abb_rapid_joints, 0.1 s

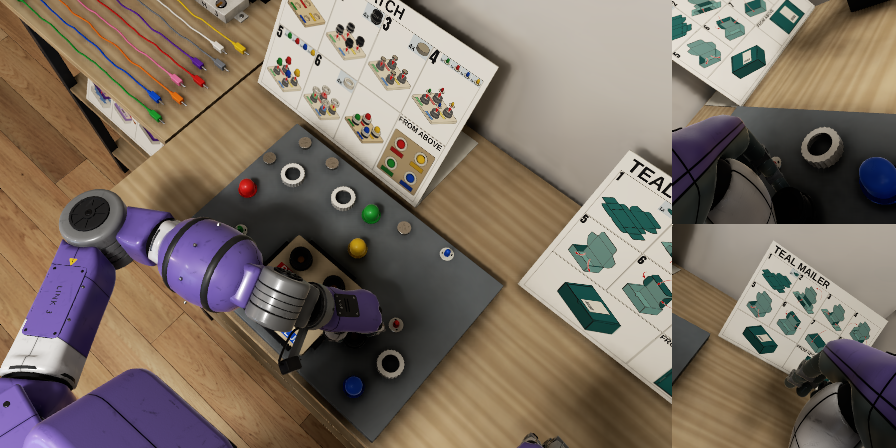R joints 144 52 -72 113 -97 98 -122, 500 -180 269, 0 0 -100, 100 0 0, 96, tips 15 -12 123, 21 106 124, 4 106 125, -13 107 122. L joints 111 48 -75 119 62 -70 42, 520 86 52, 0 0 -100, -87 50 0, 20, tips 15 -22 124, 15 -70 125, 6 -43 74, -10 -40 66. Torso joints 329. Base. Camera 350 -79 987, 26 33 -91, 77 -63 0
T_ROB_R: MoveAbsJ [144.2,52.4,-72.5,112.5,-97.1,98.1,-121.8], vmax, fine, tool0;
T_ROB_R: g_MoveTo 96.0;
T_ROB_R: Set_thumb [14.9,-12.0,123.1];
T_ROB_R: Set_index [21.1,105.6,124.2];
T_ROB_R: Set_middle [3.9,106.3,125.3];
T_ROB_R: Set_ring [-12.6,106.7,121.6];
T_ROB_L: MoveAbsJ [111.2,48.3,-75.2,118.8,62.0,-70.4,41.6], vmax, fine, tool0;
T_ROB_L: g_MoveTo 20.1;
T_ROB_L: Set_thumb [15.2,-21.5,124.3];
T_ROB_L: Set_index [15.4,-70.1,125.3];
T_ROB_L: Set_middle [6.5,-43.2,74.2];
T_ROB_L: Set_ring [-10.0,-40.3,65.7];
Set_torso [329.3];
Set_base [0.0,0.0,0.0];

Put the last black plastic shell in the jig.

T_ROB_R: MoveAbsJ [144.3,52.3,-72.4,112.4,-97.0,98.2,-121.8], vmax, fine, tool0;
T_ROB_L: MoveAbsJ [113.3,49.2,-76.5,118.7,64.4,-69.1,39.6], vmax, fine, tool0;
T_ROB_L: g_MoveTo 3.1;
T_ROB_L: Set_thumb [15.8,-31.8,122.3];
T_ROB_L: Set_index [15.9,-61.5,123.3];
T_ROB_L: Set_middle [6.5,-43.2,71.2];
T_ROB_L: Set_ring [-10.0,-40.3,63.2];
Set_torso [328.2];
Set_base [0.1,0.1,0.0];
